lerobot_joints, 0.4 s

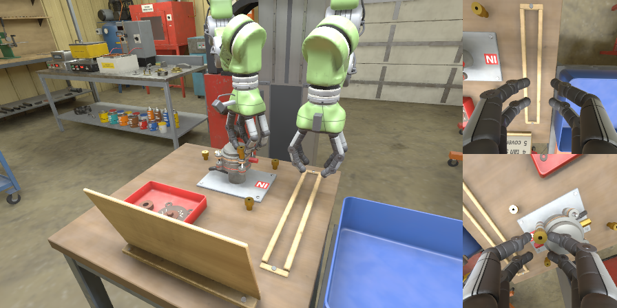R joints -35 -14 72 49 129 137 -81, 429 45 957, 0 0 -100, -43 -90 0, 24, tips 18 -20 146, 18 20 146, -18 20 146, -18 -20 146. L joints 4 -19 56 78 116 152 23, 449 222 946, 0 0 -100, 0 100 0, 32, tips 18 24 147, 18 -24 146, -18 -23 146, -18 24 147. Torso joints 788. Base. Camera 973 296 1251, -77 -42 -47, -45 89 -5
{"right_j1.pos": -34.9, "right_j2.pos": -14.0, "right_j3.pos": 72.2, "right_j4.pos": 49.0, "right_j5.pos": 128.6, "right_j6.pos": 136.7, "right_j7.pos": -81.0, "right_grip.pos": 19, "right_thumb_x.pos": 18.5, "right_thumb_y.pos": -20.1, "right_thumb_z.pos": 146.1, "right_index_x.pos": 18.4, "right_index_y.pos": 20.2, "right_index_z.pos": 146.5, "right_middle_x.pos": -18.4, "right_middle_y.pos": 20.1, "right_middle_z.pos": 146.4, "right_ring_x.pos": -18.4, "right_ring_y.pos": -19.9, "right_ring_z.pos": 146.3, "left_j1.pos": 3.8, "left_j2.pos": -19.1, "left_j3.pos": 56.3, "left_j4.pos": 77.5, "left_j5.pos": 116.5, "left_j6.pos": 152.3, "left_j7.pos": 22.7, "left_grip.pos": 26, "left_thumb_x.pos": 18.3, "left_thumb_y.pos": 24.5, "left_thumb_z.pos": 146.9, "left_index_x.pos": 18.4, "left_index_y.pos": -23.8, "left_index_z.pos": 146.3, "left_middle_x.pos": -18.4, "left_middle_y.pos": -23.5, "left_middle_z.pos": 146.3, "left_ring_x.pos": -18.4, "left_ring_y.pos": 23.8, "left_ring_z.pos": 146.6, "t1.pos": 788.1, "forward.pos": 0.0, "left.pos": 0.0, "turn_left.pos": 0.0}

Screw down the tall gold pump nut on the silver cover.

{"right_j1.pos": -34.7, "right_j2.pos": -15.8, "right_j3.pos": 76.6, "right_j4.pos": 44.7, "right_j5.pos": 130.6, "right_j6.pos": 133.7, "right_j7.pos": -85.0, "right_grip.pos": 19, "right_thumb_x.pos": 18.5, "right_thumb_y.pos": -20.8, "right_thumb_z.pos": 146.2, "right_index_x.pos": 18.4, "right_index_y.pos": 20.4, "right_index_z.pos": 146.7, "right_middle_x.pos": -18.4, "right_middle_y.pos": 19.7, "right_middle_z.pos": 146.5, "right_ring_x.pos": -18.4, "right_ring_y.pos": -19.6, "right_ring_z.pos": 146.3, "left_j1.pos": 3.8, "left_j2.pos": -19.2, "left_j3.pos": 56.3, "left_j4.pos": 77.6, "left_j5.pos": 116.5, "left_j6.pos": 152.3, "left_j7.pos": 22.8, "left_grip.pos": 25, "left_thumb_x.pos": 18.3, "left_thumb_y.pos": 24.6, "left_thumb_z.pos": 146.7, "left_index_x.pos": 18.4, "left_index_y.pos": -24.1, "left_index_z.pos": 146.3, "left_middle_x.pos": -18.4, "left_middle_y.pos": -23.8, "left_middle_z.pos": 146.4, "left_ring_x.pos": -18.4, "left_ring_y.pos": 24.5, "left_ring_z.pos": 146.3, "t1.pos": 788.2, "forward.pos": 0.0, "left.pos": 0.0, "turn_left.pos": 0.0}
